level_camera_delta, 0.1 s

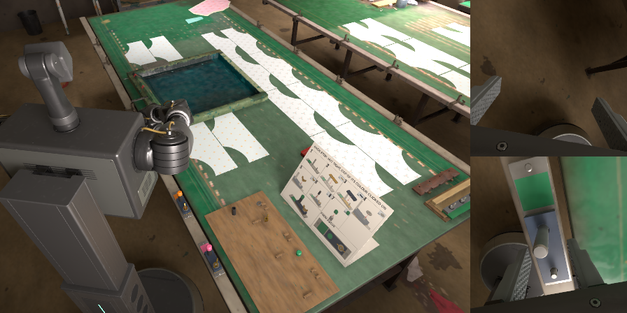R -378 1152 1149, 0 100 0, 88 1 48, 45. L -811 1066 1111, 25 85 47, 97 -21 -14, 110. Base. Camera 1960, 0 70 71, 100 1 0

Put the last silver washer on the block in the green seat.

R501460499 L500500500 B500500500
